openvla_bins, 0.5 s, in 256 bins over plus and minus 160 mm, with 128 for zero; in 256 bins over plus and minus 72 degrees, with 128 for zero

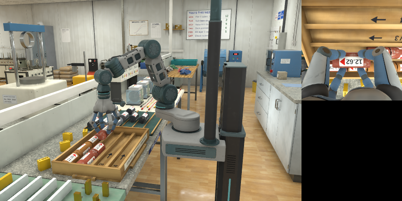R -226 141 1253, 1 97 24, -85 13 -50, 54, tips 0 -36 156, 37 0 156, 0 37 156, -38 0 157. Base. Camera 537, -1 -97 -24

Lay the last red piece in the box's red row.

127 157 131 127 129 128 63 128 127 129 128 128 128 128 128 128 128 128 128 128 128 128
